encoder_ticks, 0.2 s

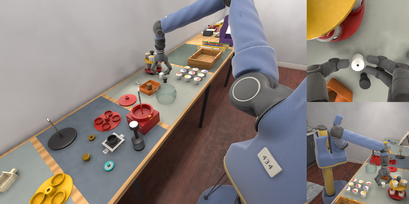R joints 35 127 -60 103 -65 24 -88, 256 -925 37, 0 -1 -100, -98 20 0, 40, tips 0 -32 158, 15 30 160, -15 30 160. Torso joints 465. Base. Camera 465 77 579, -9 -77 -63, -98 18 -8
2446,3497,1363,3219,1309,2320,1042,40,0,-32,158,15,30,160,-15,30,160,465,0,0,2048

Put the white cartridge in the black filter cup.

2447,3497,1364,3219,1309,2320,1042,38,0,-29,158,15,28,160,-15,28,160,465,0,0,2048
